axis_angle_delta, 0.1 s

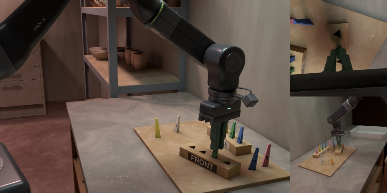R 624 -214 78, -3 0 -100, -100 -7 2, 11. Base. Camera 37 -722 427, 55 79 -28, 82 -57 0

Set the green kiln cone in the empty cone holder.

position: -0.1 0.1 -0.6; gripper: 0.9
base: 0.0 0.0 0.0
